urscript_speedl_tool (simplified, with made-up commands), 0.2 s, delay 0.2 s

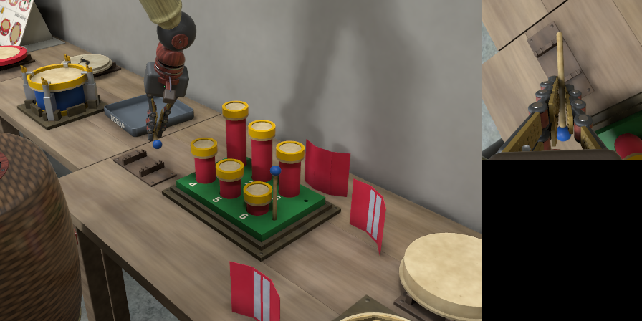R -220 600 1210, -28 93 22, 94 23 24, 7. Base. Camera 732, -1 50 87, 100 2 0

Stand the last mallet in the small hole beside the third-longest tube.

speedl(in_tool([-0.048, 0.029, -0.081, 0.14, 0.10, 0.71]), a=5)
rq_move(254)
set_base([0.000, 0.000, 0.00])
